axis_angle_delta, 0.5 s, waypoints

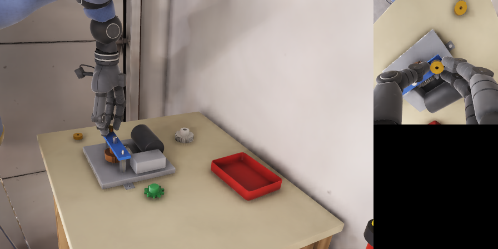R 471 20 942, 0 0 -100, 40 92 0, 21, tips 0 -23 177, 15 21 178, -15 21 178. Camera 486 -861 1371, 21 88 -43, 98 -19 8

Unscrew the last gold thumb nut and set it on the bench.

position: -0.1 0.1 0.0; rotation: -0.04 0.04 -1.00 5.0; gripper: 1.5; thumb: 0.0 0.3 -0.1; index: 0.0 -0.5 -0.1; middle: 0.0 -0.3 0.0
